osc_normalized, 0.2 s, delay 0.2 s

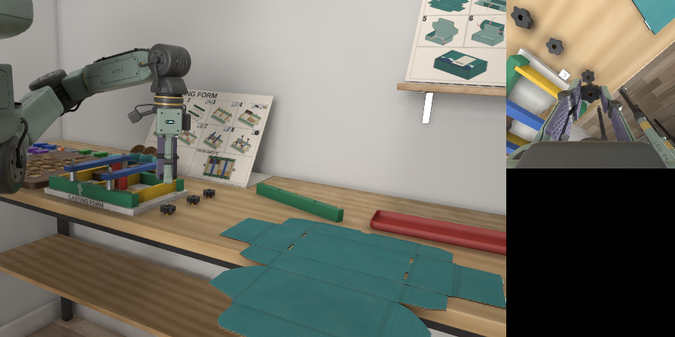R 526 -169 948, -1 0 -100, -74 -68 1, 31. Base. Camera -202 -747 1173, 87 44 -22, 46 -89 6

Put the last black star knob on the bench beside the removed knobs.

[0.014, -0.106, -0.174, 0.003, -0.006, -0.378, 0.99, 0.000, 0.000, 0.000]
